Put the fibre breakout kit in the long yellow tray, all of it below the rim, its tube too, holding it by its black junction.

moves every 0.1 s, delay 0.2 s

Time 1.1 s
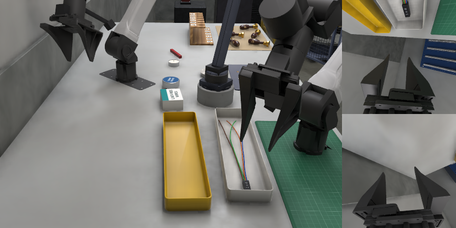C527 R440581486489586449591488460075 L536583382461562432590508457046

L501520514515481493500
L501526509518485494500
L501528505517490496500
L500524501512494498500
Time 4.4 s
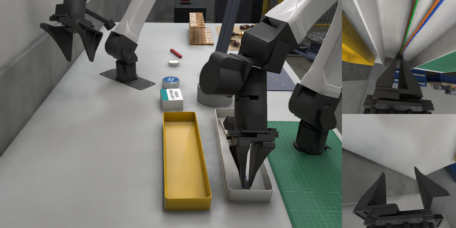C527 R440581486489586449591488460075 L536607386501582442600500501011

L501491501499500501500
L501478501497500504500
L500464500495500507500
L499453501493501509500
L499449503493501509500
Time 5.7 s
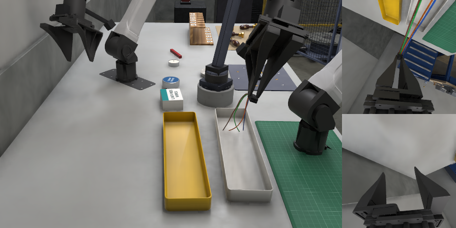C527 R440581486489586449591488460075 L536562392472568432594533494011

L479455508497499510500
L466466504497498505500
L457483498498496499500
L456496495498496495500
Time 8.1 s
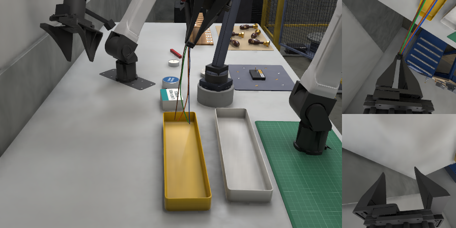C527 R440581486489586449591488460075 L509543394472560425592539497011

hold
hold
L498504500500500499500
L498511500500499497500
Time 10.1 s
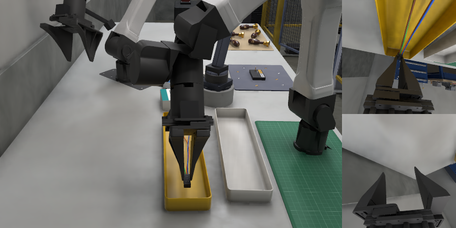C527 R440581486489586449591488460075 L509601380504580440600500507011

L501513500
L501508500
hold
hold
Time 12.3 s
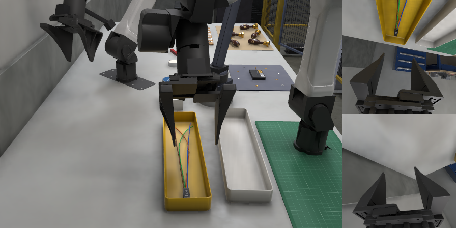C527 R440581486489586449591488460075 L512584388506571429600499507071

hold
hold
hold
hold
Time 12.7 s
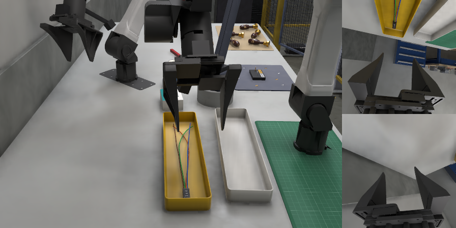C527 R440581486489586449591488460075 L514579390505564424600499506075

hold
hold
hold
hold
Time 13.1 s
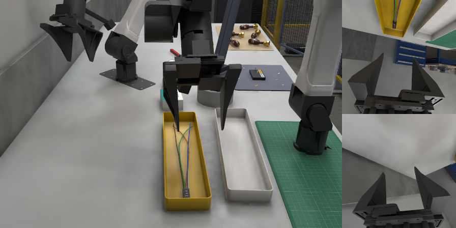C527 R440581486489586449591488460075 L514579390505564424600499506075

hold
hold
hold
hold
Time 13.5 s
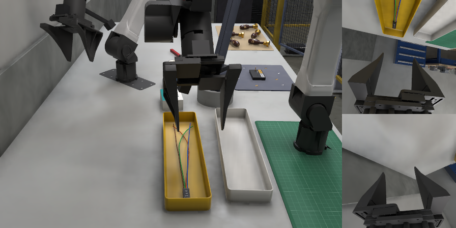C527 R440581486489586449591488460075 L514579390505564424600499506075

done
